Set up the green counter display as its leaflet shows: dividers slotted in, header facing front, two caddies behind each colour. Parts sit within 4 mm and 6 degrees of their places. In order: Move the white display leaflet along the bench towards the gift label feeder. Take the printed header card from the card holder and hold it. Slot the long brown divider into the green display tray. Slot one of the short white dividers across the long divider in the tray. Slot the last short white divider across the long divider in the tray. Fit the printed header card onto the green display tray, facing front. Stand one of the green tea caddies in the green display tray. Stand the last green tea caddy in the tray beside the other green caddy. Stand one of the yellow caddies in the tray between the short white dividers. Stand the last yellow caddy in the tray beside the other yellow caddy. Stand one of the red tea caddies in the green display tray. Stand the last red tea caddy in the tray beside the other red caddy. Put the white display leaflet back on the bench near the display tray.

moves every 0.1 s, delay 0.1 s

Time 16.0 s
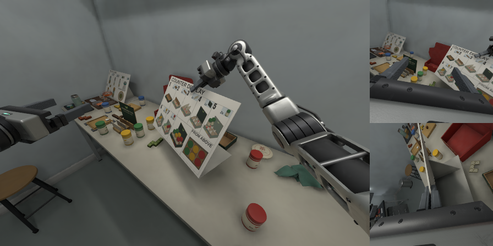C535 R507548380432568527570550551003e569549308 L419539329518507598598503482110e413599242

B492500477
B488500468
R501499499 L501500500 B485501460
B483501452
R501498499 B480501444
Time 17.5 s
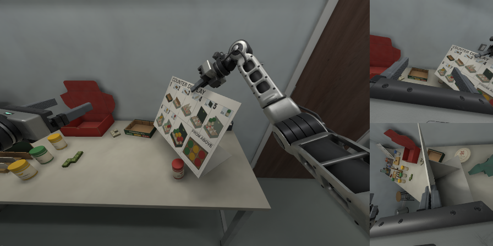C535 R507548380432568528571550550003e569549309 L419539329518507598598503482110e413599242

B476502431
B478501437
B479501443
R499499500 B482501450
L499500499 B485501458
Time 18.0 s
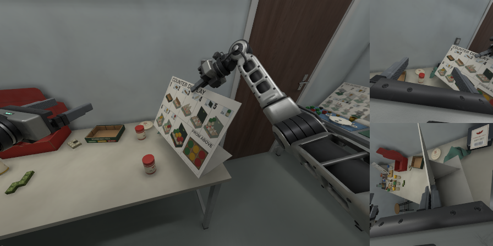C535 R507548380432568528571550550003e569549309 L419539329518507598598503482110e413599242

B488500467
R499500500 B491500475
L499500499 B495500484
R498500500 L498500499 B498500493
hold
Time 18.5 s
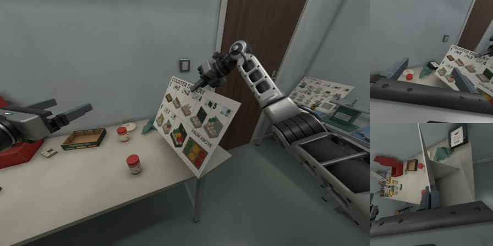C535 R507548380432568528571550550003e569549309 L419539329518507598598503482110e413599242

hold
hold
hold
R498504502500501500500
R495510504500503500500
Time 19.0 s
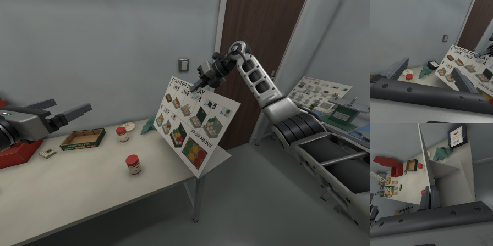C535 R506549380433568528571550549003e569549309 L419539328518507598598503482110e413599242

R491519507499505501500
R488526511499506501500
R487534514500507500500
R489538516500509500500
R494537514499508500500
